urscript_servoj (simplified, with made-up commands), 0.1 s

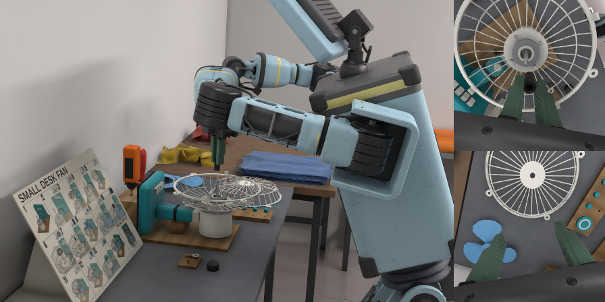R joints 122 72 -95 95 -86 95 -14, 470 -470 230, 0 0 -100, -59 80 0, 64. L joints 122 1 -92 86 101 -89 -50, 432 -77 237, 0 0 -100, -71 71 0, 15. Torso joints 451. Base. Camera 86 1653 734, 18 -95 -26, -98 -19 5
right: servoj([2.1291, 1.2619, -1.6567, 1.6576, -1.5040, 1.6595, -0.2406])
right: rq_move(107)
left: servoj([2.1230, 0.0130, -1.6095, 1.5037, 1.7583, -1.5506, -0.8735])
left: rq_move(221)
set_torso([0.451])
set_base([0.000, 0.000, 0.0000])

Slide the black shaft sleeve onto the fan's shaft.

left: servoj([2.1233, -0.0202, -1.6115, 1.4708, 1.7585, -1.5436, -0.8739])
left: rq_move(239)
